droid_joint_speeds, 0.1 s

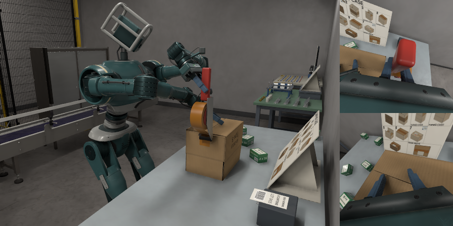R joints 95 9 -105 102 -143 57 84, 511 119 223, 68 43 -60, 53 -85 0, 60. L joints 102 3 -76 90 -123 96 84, 520 -77 405, 71 -6 -70, 1 -100 9, 22. Torso joints 384. Base. Camera 922 -1016 577, -50 82 -26, 85 52 0

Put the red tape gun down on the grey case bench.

[0.00, 0.00, 0.00, 0.00, 0.00, 0.00, 0.00, 0.46, 0.07, -0.01, 0.06, -0.05, 0.06, 0.04, -0.05, 1.00, 0.000, 0.000, 0.000, 0.00]
